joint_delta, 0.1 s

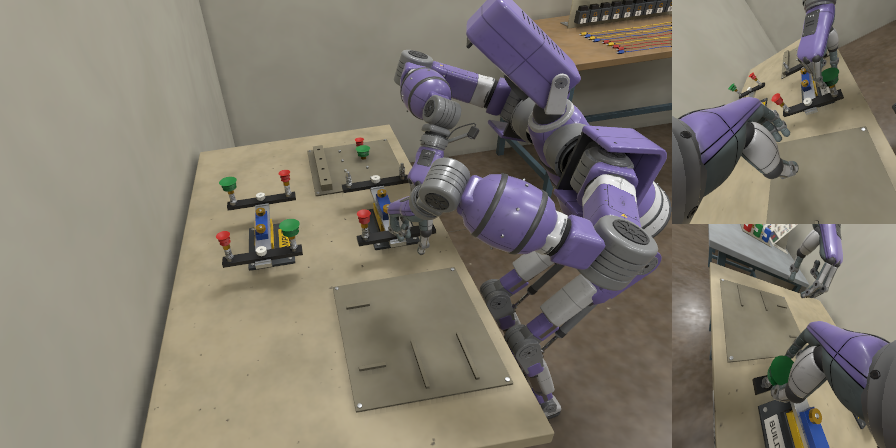R joints 141 29 -91 124 80 -62 52, 416 59 144, 0 0 -100, 64 77 0, 26, tips 14 19 124, 15 75 125, 7 45 62, -10 43 56. L joints 135 65 -81 94 118 -80 -35, 506 247 196, 0 0 -100, -38 93 0, 42, tips 15 -18 124, 24 -75 126, 6 -75 125, -10 -40 66. Torso joints 344. Base. Camera 706 982 825, -5 -80 -60, -99 13 -9

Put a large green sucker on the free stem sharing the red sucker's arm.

R499500499500499500500502t500498500i500502500m500500501r500500500 L500500500500500500500499t500500500i500500500m500500500r500500500 B500500500
